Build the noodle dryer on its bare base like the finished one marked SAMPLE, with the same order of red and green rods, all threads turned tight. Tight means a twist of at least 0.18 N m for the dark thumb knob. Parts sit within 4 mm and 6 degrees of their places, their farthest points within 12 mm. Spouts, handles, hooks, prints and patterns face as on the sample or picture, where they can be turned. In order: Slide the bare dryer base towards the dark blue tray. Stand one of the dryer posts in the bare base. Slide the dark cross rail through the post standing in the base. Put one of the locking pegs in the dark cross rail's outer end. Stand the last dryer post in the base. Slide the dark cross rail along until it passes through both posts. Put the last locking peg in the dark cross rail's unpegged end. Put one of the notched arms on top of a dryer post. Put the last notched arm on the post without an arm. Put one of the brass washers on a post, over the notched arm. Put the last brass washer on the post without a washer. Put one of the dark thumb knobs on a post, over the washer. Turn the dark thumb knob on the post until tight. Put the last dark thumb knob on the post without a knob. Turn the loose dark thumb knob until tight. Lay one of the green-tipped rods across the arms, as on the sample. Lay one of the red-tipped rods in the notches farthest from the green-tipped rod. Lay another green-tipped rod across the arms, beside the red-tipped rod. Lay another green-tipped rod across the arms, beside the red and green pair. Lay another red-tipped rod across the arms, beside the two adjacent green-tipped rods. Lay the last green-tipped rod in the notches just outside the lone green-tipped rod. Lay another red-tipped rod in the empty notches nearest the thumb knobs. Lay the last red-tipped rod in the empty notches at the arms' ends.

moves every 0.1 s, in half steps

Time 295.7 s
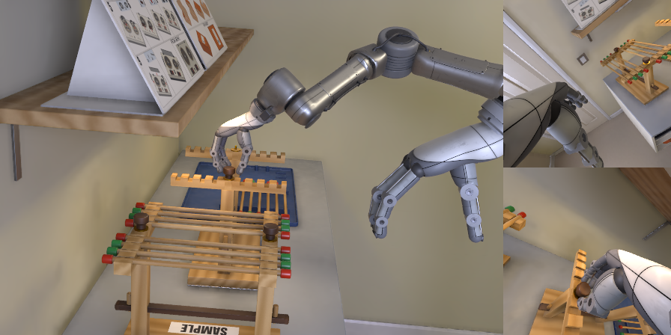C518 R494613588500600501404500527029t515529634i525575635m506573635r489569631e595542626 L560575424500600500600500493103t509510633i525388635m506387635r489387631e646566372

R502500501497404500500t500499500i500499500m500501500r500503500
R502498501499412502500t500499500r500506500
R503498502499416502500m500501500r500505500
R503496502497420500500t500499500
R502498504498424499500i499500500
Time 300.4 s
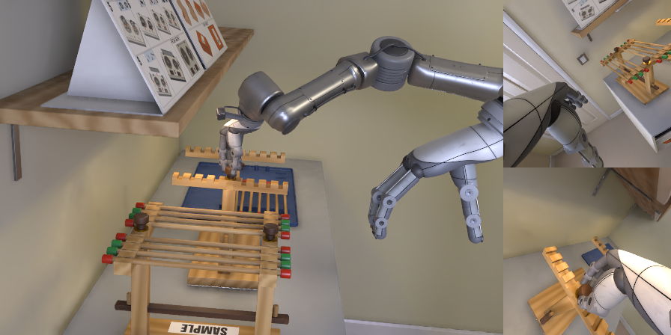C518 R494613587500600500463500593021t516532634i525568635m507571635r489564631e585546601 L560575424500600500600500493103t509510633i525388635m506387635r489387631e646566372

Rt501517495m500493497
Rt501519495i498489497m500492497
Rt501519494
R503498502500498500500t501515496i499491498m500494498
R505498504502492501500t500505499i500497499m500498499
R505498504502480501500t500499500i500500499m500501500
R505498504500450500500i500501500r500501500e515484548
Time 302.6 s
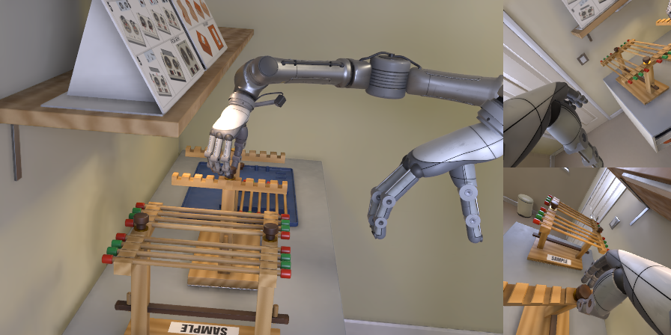C518 R493613588499600500451500413031t515527634i525574636m507574636r489575632e590557620 L559575424500600500600500493103t509510633i525388635m506387635r489387631e646566372

R507498500
hold
Ri499498500m500499500r500499500
R505498504500512500500t501504500i499495500m500495500r500495500
R504498501498528499500i500494500m500494500r500495500e512486524
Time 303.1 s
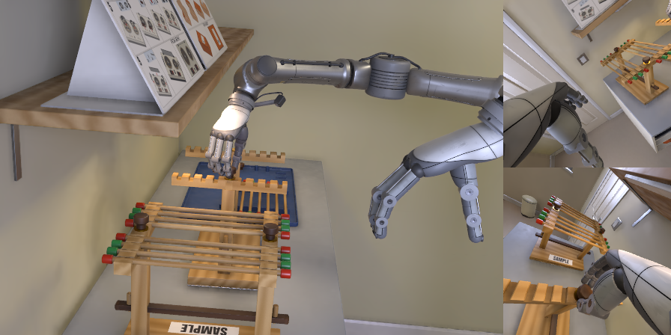C518 R493613587500600500450500413029t515528634i525572636m507573636r489574632e590557621 L560575424500600500600500493103t509510633i525388635m506387635r489387631e646566372

R506496502500544500500t501504501r500495500
R506496502500558500500t500505499i500496499m500499499r500495500
R506498502500568500500t502518494i498490496m500496497r500495500
R506498502499576502500t503527490i498485495m500493497
R504498501499580502500t502523492i498486495e510440497
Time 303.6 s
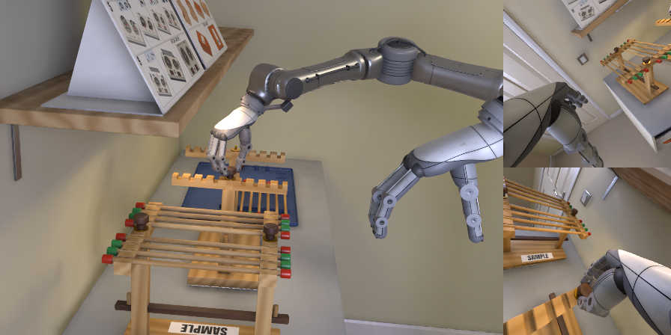C518 R494614588501600501416501445022t515532634i525570635m507569635r489566632e597546631 L560575424500600500600500493103t509510633i525388635m506387635r489387631e646566372

R503498500499582502500t502524491i498484494e500470490
R503496500502584501500t502523491
R503498500502592501500t502522492i498485495
R503496500502598501500t501521493
R502496501502600501500t501521493
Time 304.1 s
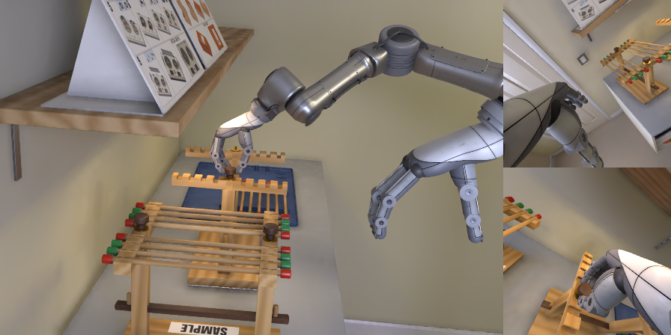C518 R494614588501600499402501520021t516533633i526569635m507569635r489565631e595541625 L560575424500600500600500493103t509510633i525388635m506387635r489387631e646566372

R502496501502598501500t501520493i497486495
R502496501503594500500t501519494i497487496m499494498e458518402
R503496500503584500500t501519494
R504496501503570500500t501519494
R506496502503550500500t501518494m500495498
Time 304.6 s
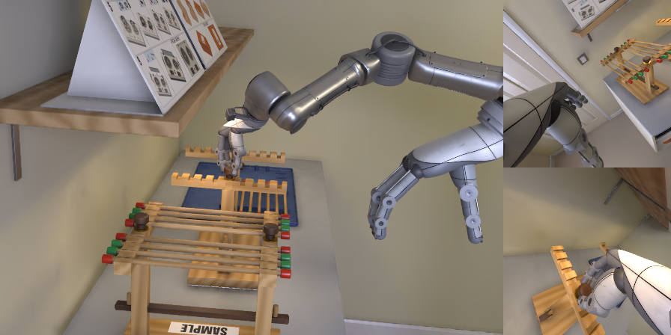C518 R494614587500600499453500588021t516532633i525570635m506569635r489565631e586545605 L559575424500600500600500493103t509510633i525388635m506387635r489387631e646566372

R505496504501526498500t501518494
Rt501519494
Rt501522493i498484495m500492497r500498500
Rt501522493
Rt501522493
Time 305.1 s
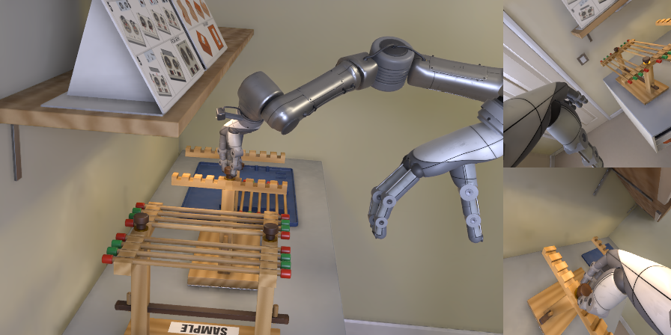C518 R494614587501600500463500593021t516532633i525569635m506568635r489563631e585547601 L560575424500600500600500493103t509510633i525388635m506387635r489387631e646566372

Rt501521493m500493498
R504496501t501521494i498486496m500494498
Rt501520494
Rt501519495
Rt500516495i499488496m500495498
Rt500514496i499489497
R503496502t500511497i499492498m500497499
R503496502500494503500t500505499i499497499m500499500
R503496502500484503500t500501500i499500500m500501500e503492510
R505496504500456500500t500499500i500501500r500501500
